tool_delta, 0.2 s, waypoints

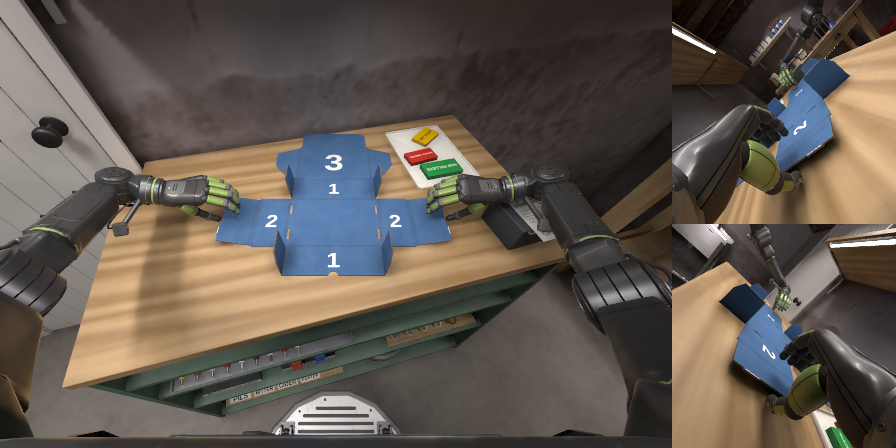R 259 525 448, -53 83 13, -84 -53 -4, 55, tips 15 12 124, 21 82 125, 4 82 125, -12 82 122, -28 84 109. L -272 524 446, 54 83 17, -84 54 3, 55, tips 15 -12 124, 21 -81 125, 4 -82 125, -12 -82 122, -28 -84 109. Base. Head 0 52. Camera 560, 0 79 62, 100 0 0

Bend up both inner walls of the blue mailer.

R501508505499500500501t500501500i500500500m500500500r500500500l500500500 L500492505502500500501t500500500i500500500m500500500r500500500l500500500 B500500500 E500500
